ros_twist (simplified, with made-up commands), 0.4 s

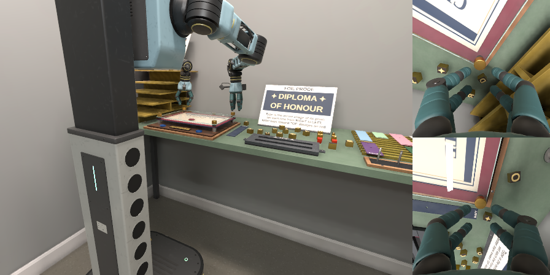R 589 -161 899, 2 -8 -100, 98 19 0, 33, tips 19 -25 131, 19 25 131, -19 24 131, -19 -25 132. L 600 188 899, 10 13 -99, -51 86 6, 33, tips 18 25 131, 19 -25 131, -19 -25 131, -19 24 131. Base. Camera -515 -559 1074, 85 45 -29, 47 -88 2

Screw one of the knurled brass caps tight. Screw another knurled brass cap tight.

right_twist: {linear: {x: -0.003, y: 0.000, z: -0.030}, angular: {x: 0.00, y: 0.00, z: 0.00}}
right_gripper: {position: 0.019}
right_thumb: {thumb_x: 0.000, thumb_y: 0.022, thumb_z: -0.006}
right_index: {index_x: 0.000, index_y: -0.030, index_z: -0.007}
right_middle: {middle_x: 0.000, middle_y: -0.032, middle_z: -0.007}
right_ring: {ring_x: 0.000, ring_y: 0.036, ring_z: -0.009}
left_twist: {linear: {x: -0.001, y: -0.006, z: -0.027}, angular: {x: 0.00, y: 0.00, z: 0.00}}
left_gripper: {position: 0.019}
left_thumb: {thumb_x: 0.000, thumb_y: -0.022, thumb_z: -0.007}
left_index: {index_x: 0.000, index_y: 0.030, index_z: -0.010}
left_middle: {middle_x: 0.000, middle_y: 0.029, middle_z: -0.007}
left_ring: {ring_x: 0.000, ring_y: -0.027, ring_z: -0.008}
cmd_vel: {linear: {x: 0.000, y: 0.000}, angular: {z: 0.000}}
